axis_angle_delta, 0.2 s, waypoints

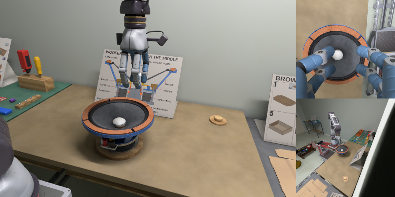R 611 -245 282, -4 -3 -100, -100 0 4, 36, tips 18 -26 147, 18 26 146, -18 26 147, -18 -27 147. Base. Camera 108 -412 488, 87 22 -45, 26 -96 5

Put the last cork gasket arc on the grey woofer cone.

done
